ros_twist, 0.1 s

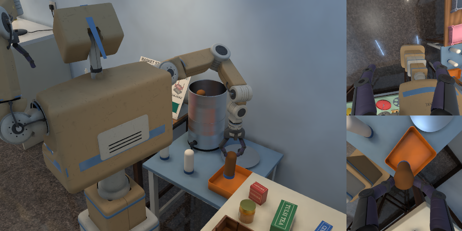R -157 -529 224, 0 1 -100, -64 -76 -1, 37, tips 0 -28 145, 0 26 146. L 378 156 660, 0 0 -100, 0 -100 0, 126, tips 0 75 146, 0 -74 147. Base. Camera -885 450 1145, 65 -56 -51, -65 -76 0

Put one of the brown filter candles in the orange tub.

right_twist: {linear: {x: -0.006, y: 0.003, z: -0.077}, angular: {x: -0.08, y: -0.02, z: -0.05}}
right_gripper: {position: 0.022}
right_thumb: {thumb_x: 0.000, thumb_y: 0.000, thumb_z: 0.000}
right_index: {index_x: 0.000, index_y: 0.000, index_z: 0.000}
left_twist: {linear: {x: 0.003, y: 0.003, z: -0.002}, angular: {x: 0.00, y: 0.00, z: 0.00}}
left_gripper: {position: 0.126}
left_thumb: {thumb_x: 0.000, thumb_y: 0.000, thumb_z: 0.000}
left_index: {index_x: 0.000, index_y: 0.000, index_z: 0.000}
cmd_vel: {linear: {x: 0.000, y: 0.000}, angular: {z: 0.00}}
